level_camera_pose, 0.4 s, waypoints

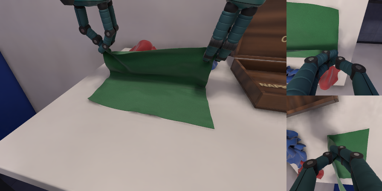R 145 88 278, -6 97 22, -41 18 -90, 0, tips 0 -1 145, 12 -2 145, -12 6 149. L -100 90 351, 5 98 20, -97 0 26, 0, tips 0 -1 143, 12 0 145, -12 -1 147. Base. Head 14 34. Camera 195, 0 57 82, 100 0 0
R536522320494597522459518410000t500500500i500500500m500500500 L475523338505598520403500526000t500500500i500500500m500500500 B500500500 E500500

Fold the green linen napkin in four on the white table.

R534527313494597522459518410000t500522486i500485492m500477488 L474527332505598520403500526000t500483489i500516491m500519490 E500499
